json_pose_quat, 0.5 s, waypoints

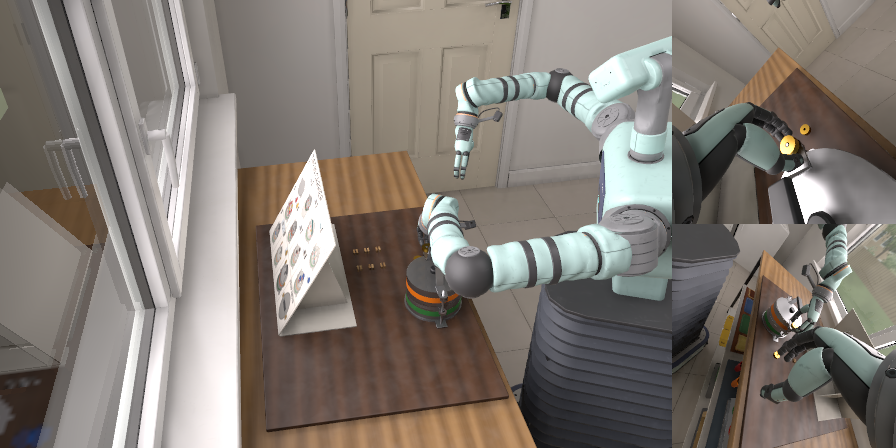R 429 -225 1015, 1 0 -100, 8 100 0, 48, tips 13 9 105, 20 69 106, 5 69 105. L 473 21 927, -1 1 -100, -52 85 2, 28, tips 13 -19 104, 19 -60 106, 5 -60 105. Base. Camera 280 1259 1954, 26 -75 -61, -95 -30 -4
{"right": {"position": [0.429, -0.225, 1.015], "rotation": [0.003, 0.042, 0.999, 0.002], "gripper": 0.048, "thumb": [0.013, 0.009, 0.105], "index": [0.020, 0.069, 0.106], "middle": [0.005, 0.069, 0.105]}, "left": {"position": [0.473, 0.021, 0.927], "rotation": [0.002, 0.270, -0.963, -0.008], "gripper": 0.028, "thumb": [0.013, -0.019, 0.104], "index": [0.019, -0.060, 0.106], "middle": [0.005, -0.060, 0.105]}, "base": [0.000, 0.000, 0.000]}

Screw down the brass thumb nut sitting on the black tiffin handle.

{"right": {"rotation": [0.002, 0.041, 0.999, 0.001], "gripper": 0.049, "middle": [0.005, 0.070, 0.106]}, "left": {"position": [0.473, 0.020, 0.928], "rotation": [0.001, 0.728, -0.686, 0.000], "gripper": 0.023, "thumb": [0.012, -0.024, 0.104], "index": [0.020, -0.054, 0.106], "middle": [0.005, -0.056, 0.105]}}
